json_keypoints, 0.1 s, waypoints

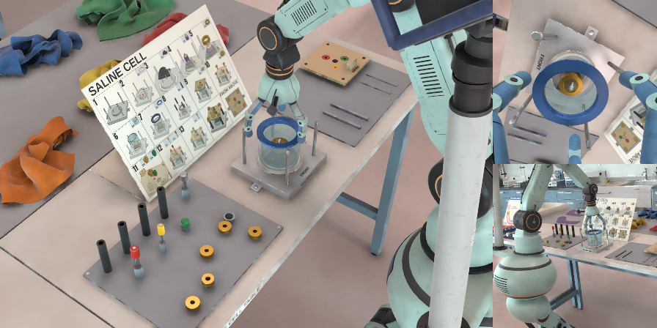R 430 -65 124, 0 0 -100, 100 -8 0, 120, tips 0 -68 147, 59 34 147, -59 34 147. Base. Camera -181 870 1100, 43 -57 -70, -80 -60 -1
{"arm": {"points": [430.2, -65.2, 243.5, 360.1, -59.5, 123.6, 500.0, -70.3, 123.4], "thumb": [0.0, -67.8, 146.9], "index": [58.9, 34.4, 146.8], "middle": [-59.3, 34.1, 146.8]}, "base": [0.0, 0.0, 0.000]}

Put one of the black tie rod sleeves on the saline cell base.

{"arm": {"points": [430.9, -63.4, 261.5, 371.1, -59.0, 141.8, 489.4, -68.0, 141.2], "thumb": [0.0, -56.6, 146.8], "index": [49.7, 28.9, 146.8], "middle": [-49.9, 28.6, 146.8]}, "base": [0.1, -0.2, 0.000]}
